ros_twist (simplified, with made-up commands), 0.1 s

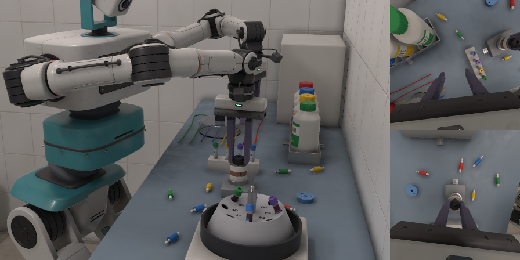R 427 119 96, 0 0 -100, -98 -21 0, 30. L 358 336 141, 0 0 -100, 0 -100 0, 64. Base. Camera 960 -1063 589, -47 83 -31, 87 49 1

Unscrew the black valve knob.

right_twist: {linear: {x: 0.000, y: 0.000, z: 0.000}, angular: {x: 0.00, y: 0.00, z: 2.00}}
right_gripper: {position: 0.000}
left_twist: {linear: {x: 0.000, y: 0.000, z: 0.000}, angular: {x: 0.00, y: 0.00, z: 0.00}}
left_gripper: {position: 0.064}
cmd_vel: {linear: {x: 0.000, y: 0.000}, angular: {z: 0.00}}
